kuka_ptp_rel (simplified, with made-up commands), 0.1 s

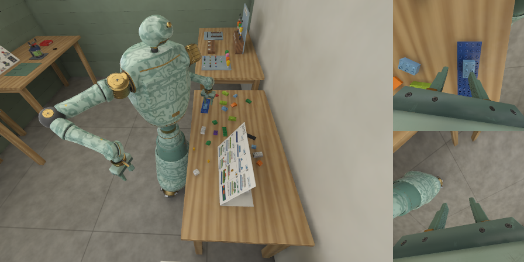R joints 67 93 -92 125 -128 79 164, 282 -432 224, 1 -1 -100, 47 -88 1, 50. L joints -51 -3 40 123 58 -91 -73, 17 417 63, 1 1 -100, -90 -43 -2, 49. Torso joints 438. Base. Camera 900 -456 1087, -52 42 -74, 66 75 -3

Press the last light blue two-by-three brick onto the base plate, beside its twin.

R: PTP_REL {A1 -0.05, A2 -0.03, A3 -0.06, A4 -0.03, A5 -0.03, A6 -0.10, A7 0.06}
L: PTP_REL {A1 0.64, A2 3.72, A3 -1.29, A4 -0.85, A5 1.12, A6 -0.77, A7 -4.37}
